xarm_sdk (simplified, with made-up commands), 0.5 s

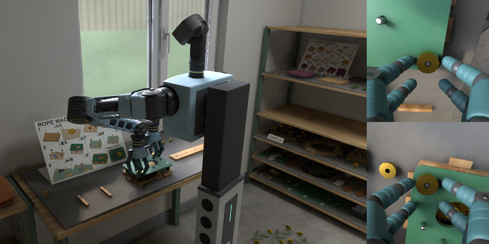R 348 -68 76, 0 -1 -100, -100 0 0, 36, tips 19 -26 131, 19 26 131, -19 24 131, -19 -24 131. L 274 120 76, 0 3 -100, -99 12 1, 36, tips 18 26 131, 19 -26 131, -19 -24 131, -19 24 131. Base. Camera -687 1075 820, 56 -76 -34, -79 -61 4
right.set_servo_cartesian([348.3, -68.1, 76.2, -179.9, -0.4, -90.2])
right.set_gripper_position(271)
right.move_thumb(18.7, -25.5, 130.8)
right.move_index(18.6, 26.3, 131.0)
right.move_middle(-18.6, 23.9, 130.6)
right.move_ring(-18.6, -24.2, 130.7)
left.set_servo_cartesian([273.7, 119.5, 76.3, 179.6, 1.8, -96.6])
left.set_gripper_position(273)
left.move_thumb(18.3, 26.3, 130.9)
left.move_index(18.6, -25.8, 131.0)
left.move_middle(-18.6, -23.9, 130.8)
left.move_ring(-18.6, 23.9, 130.8)
base.move(0.0, 0.0, 0.0)

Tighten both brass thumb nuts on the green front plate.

right.set_servo_cartesian([333.1, -79.0, 76.3, -180.1, -0.4, -20.3])
right.set_gripper_position(267)
right.move_thumb(18.7, -25.3, 130.9)
right.move_index(18.6, 26.2, 130.9)
right.move_middle(-18.6, 24.4, 130.6)
right.move_ring(-18.6, -24.9, 130.8)
left.set_servo_cartesian([257.5, 111.1, 75.8, 179.4, 1.9, -26.7])
left.set_gripper_position(265)
left.move_thumb(18.1, 26.1, 130.9)
left.move_index(18.6, -26.0, 131.0)
left.move_middle(-18.6, -24.7, 131.3)
left.move_ring(-18.6, 24.9, 131.3)
